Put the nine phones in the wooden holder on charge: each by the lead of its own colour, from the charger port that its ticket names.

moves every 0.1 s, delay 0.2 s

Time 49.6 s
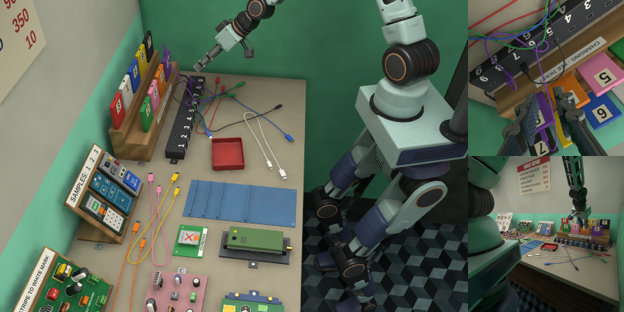C545 R479713566436576507462476411025e585598551

R544523460479510484503
R544522462478509484500
R544521460477509483504
R544519458477509482500
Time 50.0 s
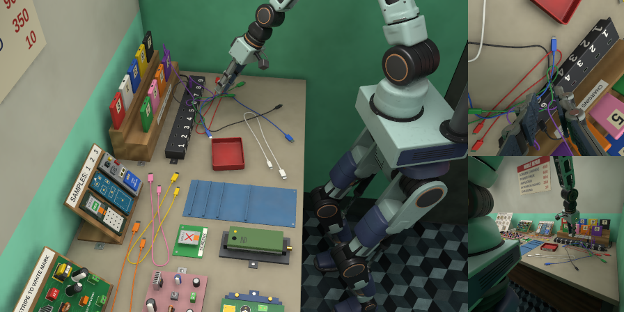C545 R497723549453588493442463427025e585594545

R543517456478509481500
R540515454479510480500
R538513452481511480500
R536512450483511479500
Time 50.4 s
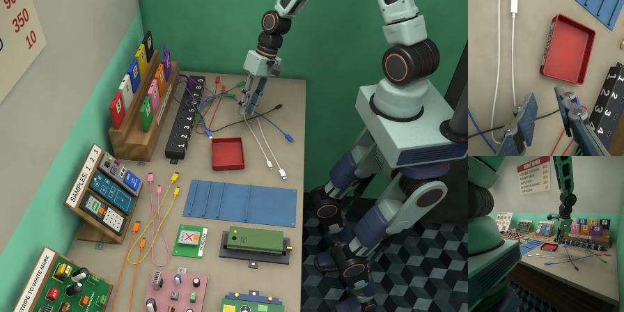C545 R516731531473591468424460450029e584596548

R534511449485511479503
R531511449487511478500
R528514454489510479500e475518502
R522518463492508483500e475523507
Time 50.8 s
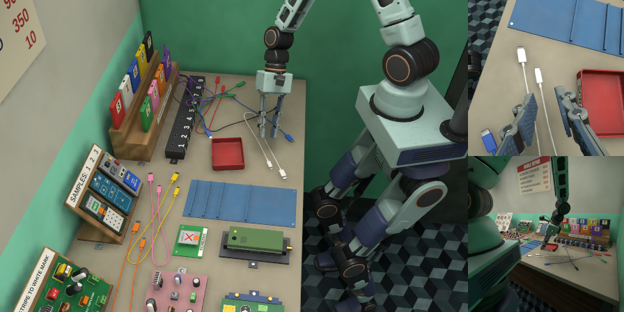C545 R531736509493585448407475473030e577600548

R516521475494506488500
R508521488497503493500
R502516497
R500508500
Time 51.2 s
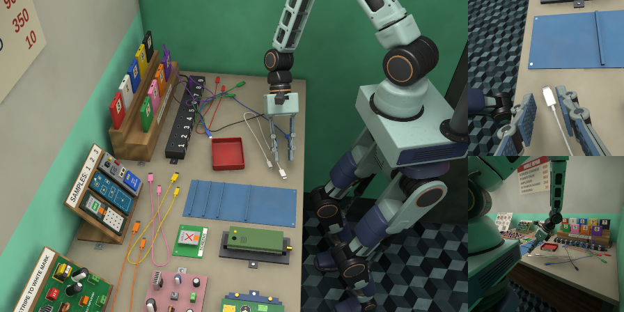C545 R541744493506577437401498487032e567609550

hold
R500500500500500500500
hold
R499501500500500500497
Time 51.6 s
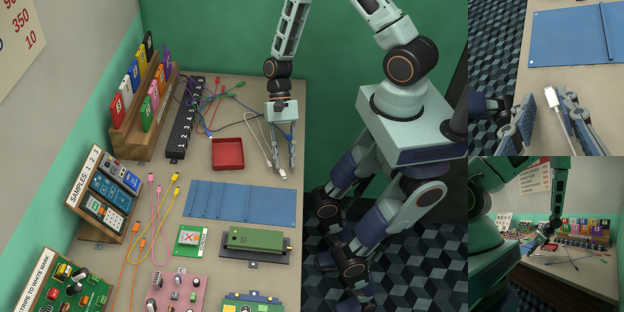C545 R541748492508577436401500488032e564613552

R498502498
R497503497
R497504497500501500500
R497504497
R498505498
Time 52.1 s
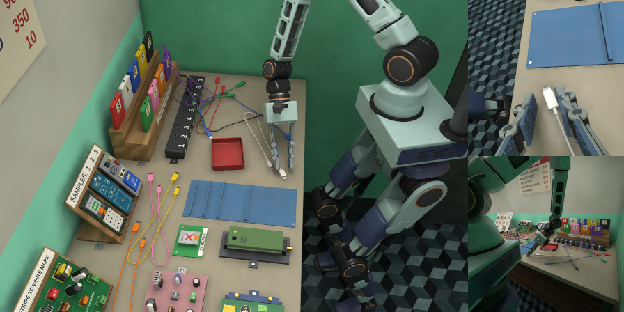C545 R541749491508577436401500488029e563614552

R499505500
R500506501
R501506500
R501506500
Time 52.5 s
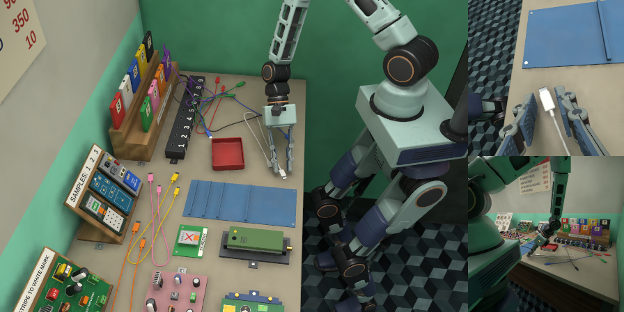C545 R540751490507577436401500489029e562616552

R500505500
R500500500
hold
hold
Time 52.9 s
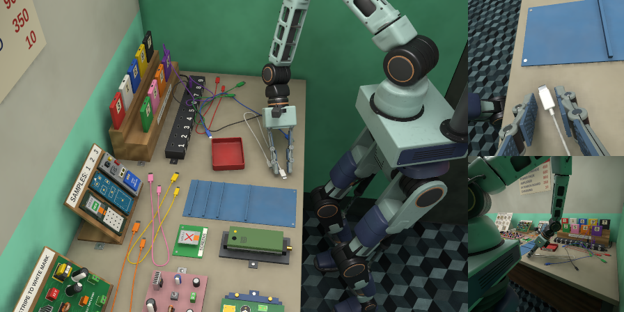C545 R540753490507576436401500489029e561618553

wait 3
R500501500
R500502500500500500471
hold
hold
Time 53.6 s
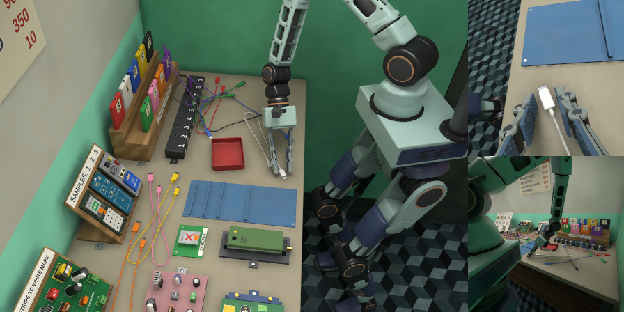C545 R540753490507577436401500489029e561617553

R501502500
hold
hold
R501501500
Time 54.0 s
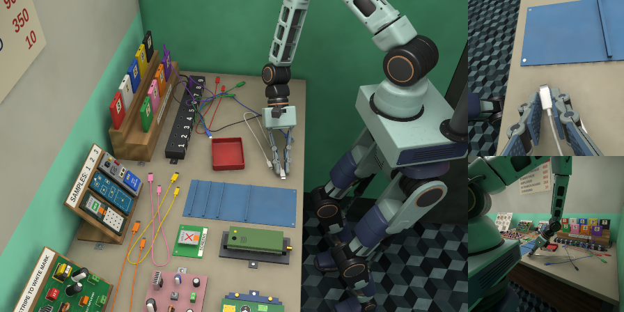C545 R540753490507576436401500489015e561618553

R501496500
R500490500
R499482499
R500479499
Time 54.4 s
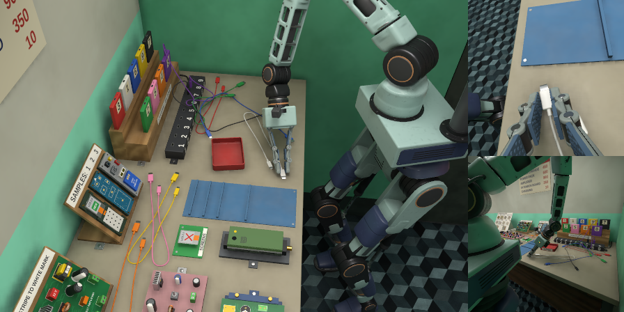C545 R540752491507576436401500489015e561617553

R500486500
hold
hold
hold
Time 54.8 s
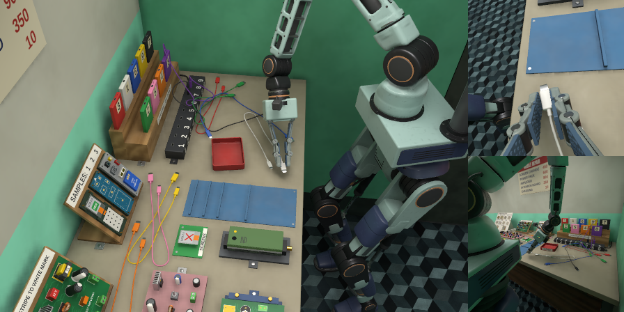C545 R540745490507577436401500489015e565610549

hold
R498489501501499502500
R495478504503497505500
R487477510506493512500
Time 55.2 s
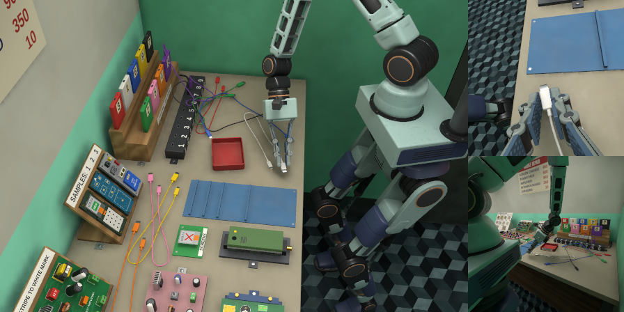C545 R540745490507577436401500489015e565610550

R477481518509489518500
R465487527513486524500
R457490532516483528500
R455492533518482530500
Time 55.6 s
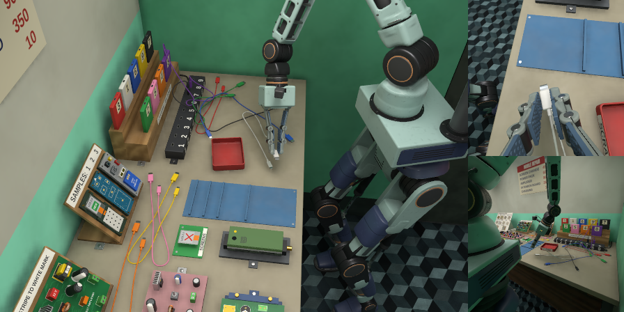C545 R533736496498584446405482476015e572600544

R457493530519482531500
R460493525520483531500
R462492520520484530500
R457491513522485529500
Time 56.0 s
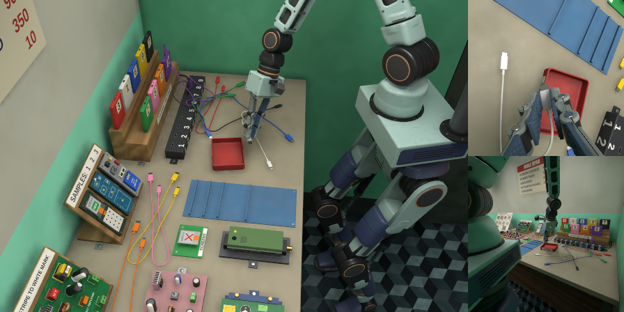C545 R514732510470589466431455443015e579596544

R451491507524485527500
R444493499526486523500
R440495494526488518500
R438499489526490513500
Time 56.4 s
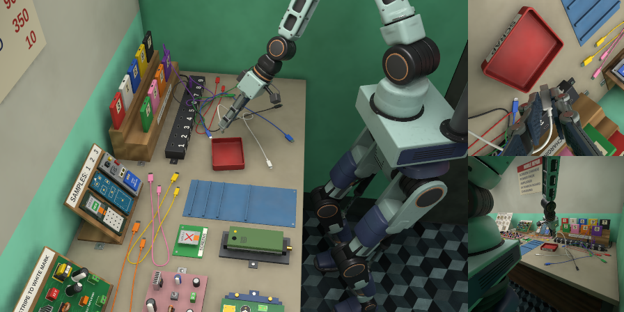C545 R494728515441579485466459416015e580600550

R440503487524492510500
R449510488521494507500
R462518492516496505500
R477522496510497503500
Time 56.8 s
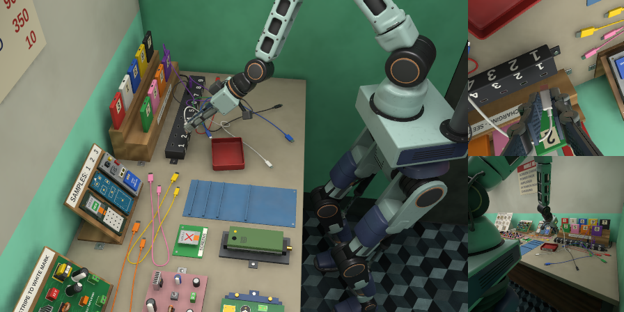C545 R471728512429571501483484403015e560603532

R489522499
R497514500501500500500
R500506500
hold
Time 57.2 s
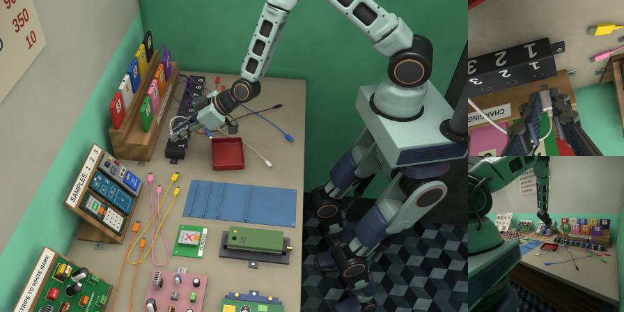C545 R460736510426566509488500401015e548612524

hold
hold
R499504502500499501500
R499508504500499503500
R499508503
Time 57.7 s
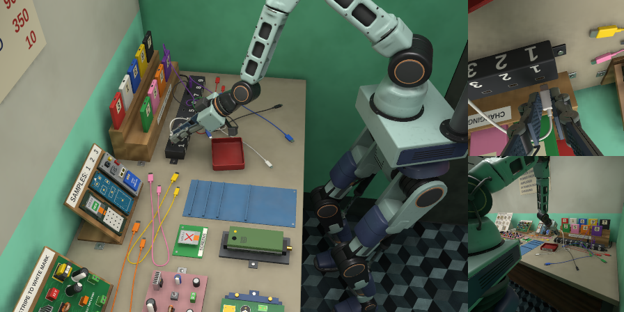C545 R459737510426566509488500401015e547614523

R500506501
R500504499
R500504500
R500505500e498505505
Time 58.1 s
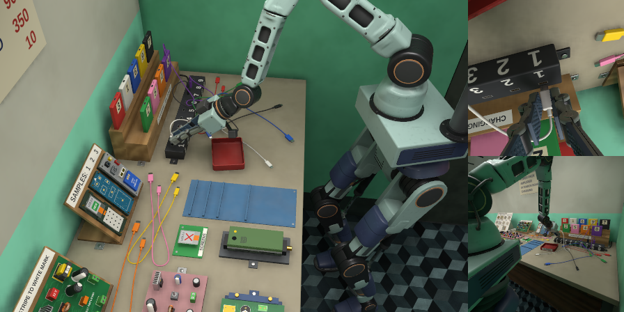C545 R459740511424564508489500401015e546617526

R501507500
R501510500
R501512500
R501513500
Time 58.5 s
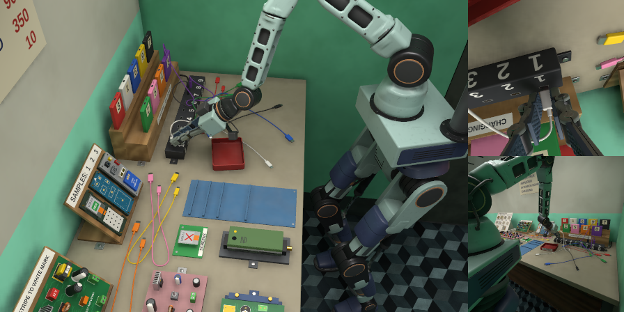C545 R459742511424564509489500401015e545619527

R501513500
R501514500
R502515500
hold
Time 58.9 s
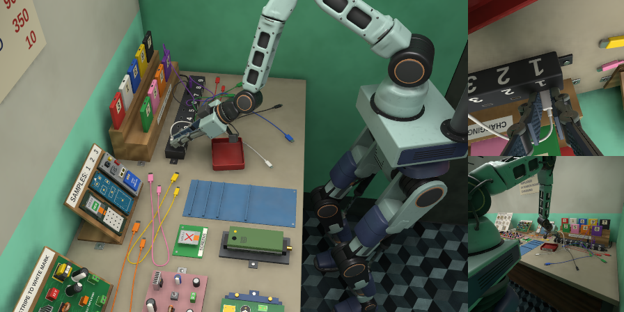C545 R459744511422562509489500401015e544621528

hold
R501511500
R501506500
R501503500
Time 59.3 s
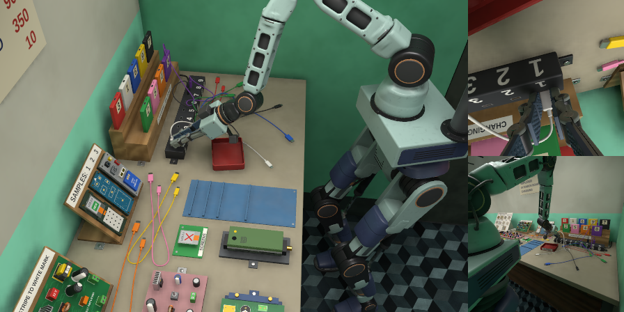C545 R459744511422561509489500401015e543622528

R500500500
R501499500
R501498500
hold
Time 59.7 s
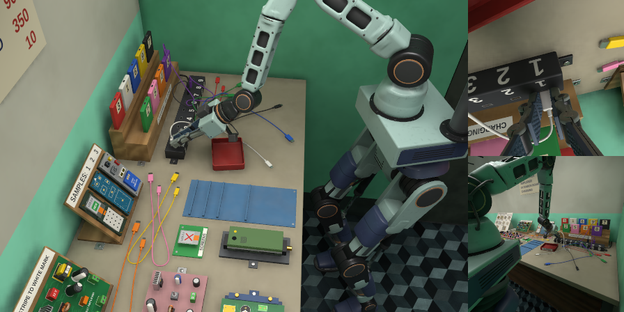C545 R459744511424564509489500401015e544620528

hold
R500500500
hold
hold
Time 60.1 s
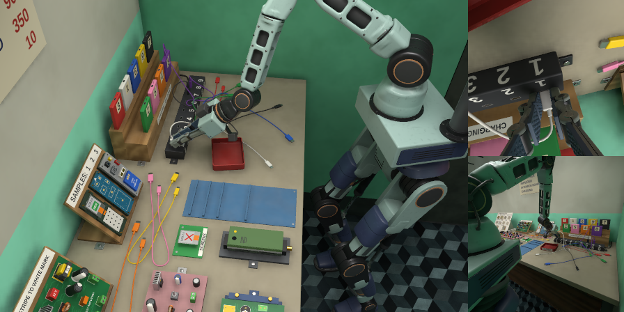C545 R459744511424564508489500401015e544620527

hold
R501500500500500500510
hold
hold
R499499500
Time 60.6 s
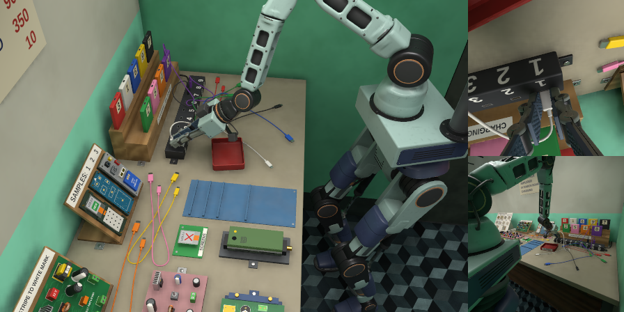C545 R459744511424564508489500401016e544620527

R502496500
R510488499
R519477498501499500500
R527466498503498499500
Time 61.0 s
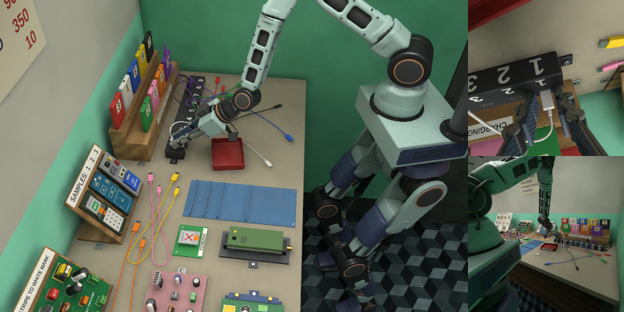C545 R459743511424564508489500401025e545619527

R533459501506496498500
R538457507511493497500
R539461513514491496500
R534469515516491496500
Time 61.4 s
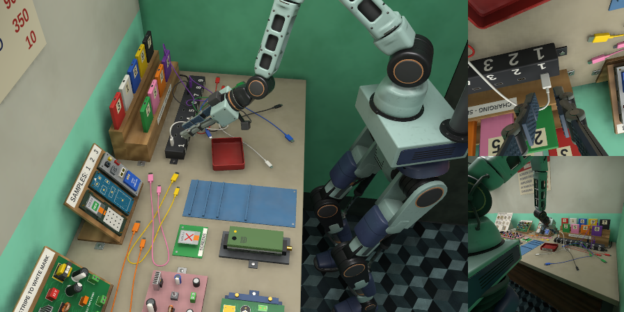C545 R468732510424565509491503400025e555605524

R524476517517491495497
R506483516516492492500
R488487516514492489500
R472491513511493488500
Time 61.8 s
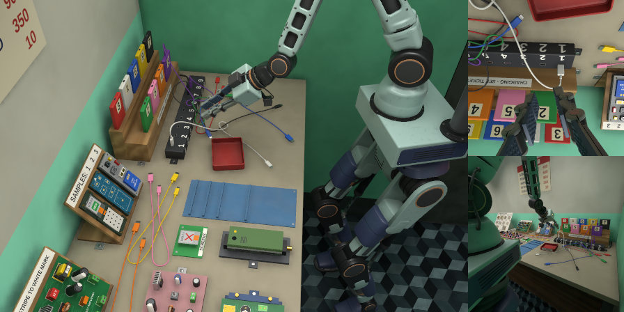C545 R485715516427567513507527404025e572589516

R465493511509494487500e487506466
R469495507507495489500e484510456
R477495503505496494500
R488496501503498498500
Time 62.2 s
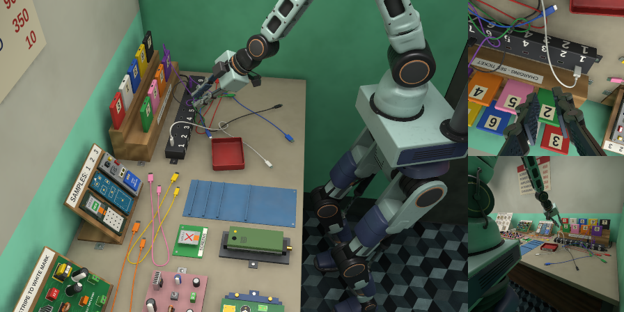C545 R475711523438576518523540411022e572588505

hold
hold
hold
hold
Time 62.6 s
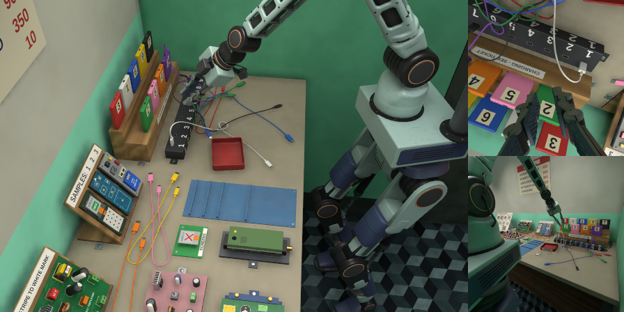C545 R469710523442579519529542414022e568591493

B501503500
B503507500
B505512500
B507516500
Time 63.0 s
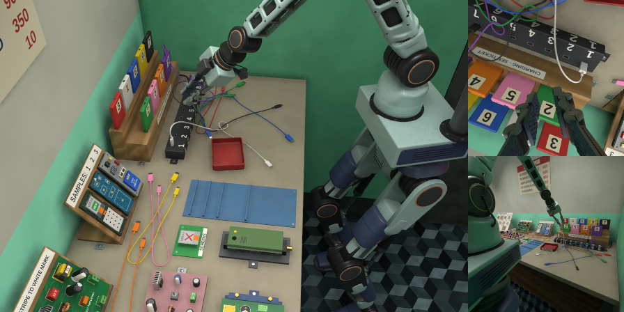C545 R469710523442579519528542414022e568591493

B509520500
B511524500
B512527500
B513530500
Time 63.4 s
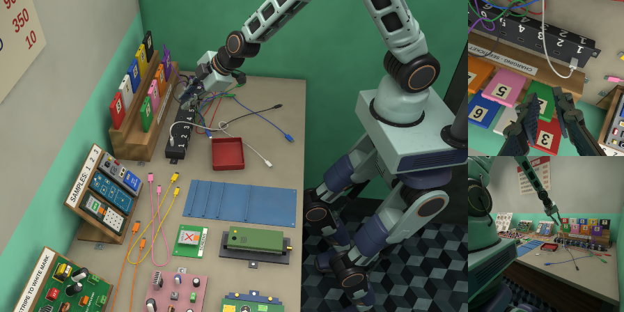C545 R468710516441579519528542414022e566591486

B514533500
B515535500
B516536500
B516537500
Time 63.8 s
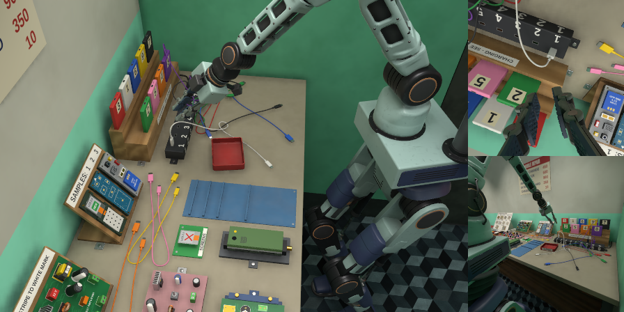C545 R465710504441579519528542414022e563591472

B516538500
B516538500
B516538500
B516536500
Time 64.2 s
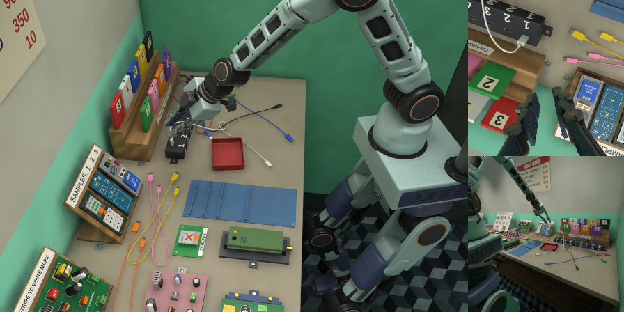C545 R460710485442579519528542414022e559591455

B515535499
B514532499
B513530500
B512527500
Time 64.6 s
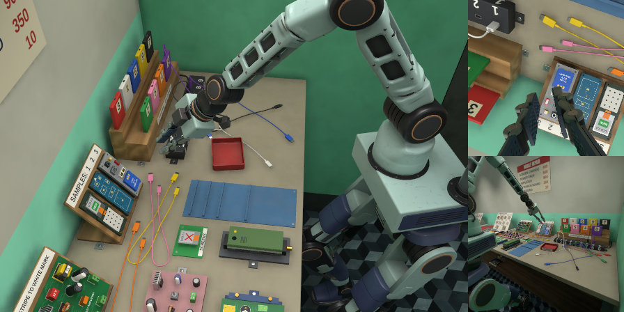C545 R456710469442579519528542414022e555591438

B510524500
B508519500
B507515500
B505511500
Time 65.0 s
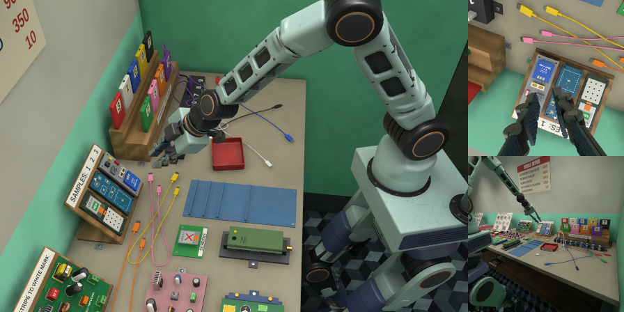C545 R453710456442579519528542414022e552591426

B503507500
hold
hold
hold
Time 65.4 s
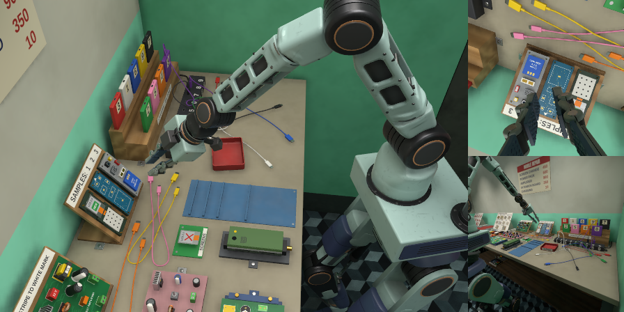C545 R452710451442579519528542414022e551591420

hold
R500500500501499499500
R498500504503496496500
R494500507506492492503
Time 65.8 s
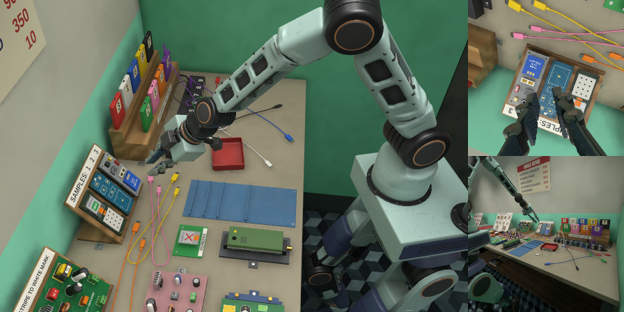C545 R452710451442579519528542414022e551591420

R488499516510486486500
R484499526513480480500
R484504539515476477500
R486510550516474475503e459537514
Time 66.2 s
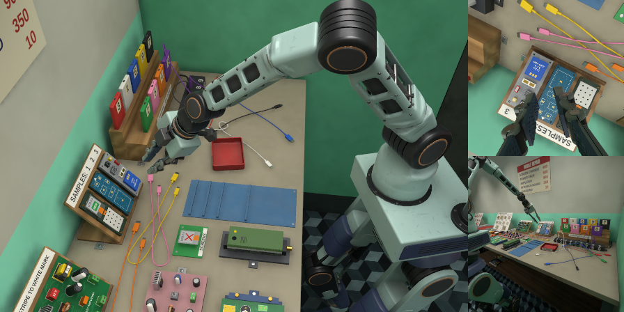C545 R450710453447583519540544419025e546597410

R492517555515476477500e462537521
R497523555515477481500e468535522
R499526546514479484500
R499529535514480485503
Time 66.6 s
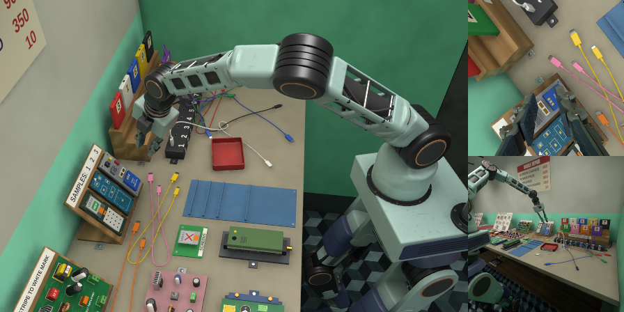C545 R444714474474593525582535455028e530612414

R495530515513480485500
R492531499512480485500
R490535487510481486500
R491538483508484488500
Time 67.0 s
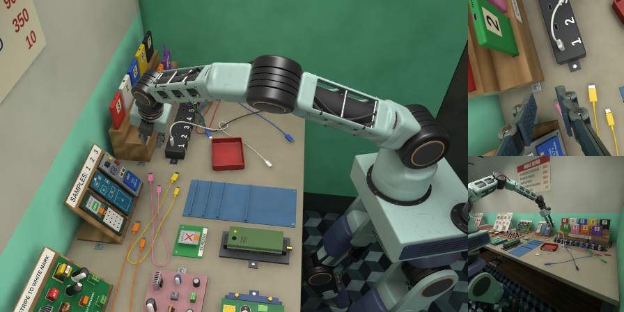C545 R443726490487592537598518489031e520627420

R494533487505491493500
R498525494502497497500
R500514499
hold
